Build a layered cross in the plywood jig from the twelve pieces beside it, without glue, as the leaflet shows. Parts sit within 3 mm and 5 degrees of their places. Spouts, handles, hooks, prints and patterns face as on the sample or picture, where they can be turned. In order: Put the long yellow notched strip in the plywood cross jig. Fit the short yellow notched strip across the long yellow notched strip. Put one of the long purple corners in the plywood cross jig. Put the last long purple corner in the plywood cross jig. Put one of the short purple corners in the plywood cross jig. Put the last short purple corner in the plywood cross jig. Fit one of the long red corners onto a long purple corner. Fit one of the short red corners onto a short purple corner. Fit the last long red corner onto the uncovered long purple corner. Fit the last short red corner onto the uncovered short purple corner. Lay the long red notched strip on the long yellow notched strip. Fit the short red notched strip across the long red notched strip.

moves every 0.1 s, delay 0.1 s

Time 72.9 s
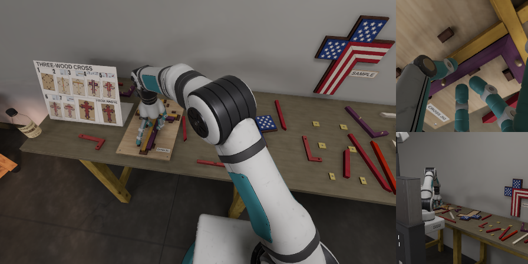C552 R453660391498600501599503486024t500476650i612464630m510514647r490514646l387463629e512559314

R525458500503499501500t500503497m502502500r498503500
R542466501505498503500t500499498m504505500r496505500
R554477502508497504500t500497499
R559485502511497505500m502503500
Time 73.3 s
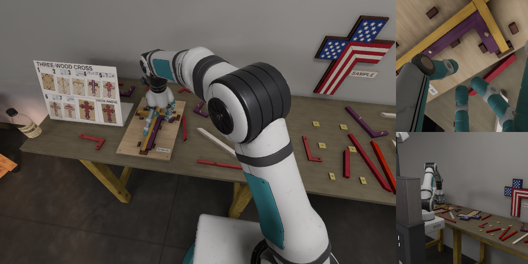C552 R468646393493599509599508489029t500477647i612464630m513518647r487517646l387463629e523546306

R560492502513497504500r499502500
R560496502515497503500
R560499501516497502500
R561499501516498501500
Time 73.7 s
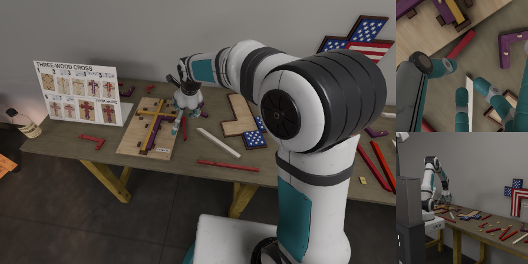C552 R494644395487595529599515496031t500476647i612464630m514519647r486519646l387463629e537535294

R561500501515498499500
R560500501514498497500
R560500500513499496500
R560499500511499494500
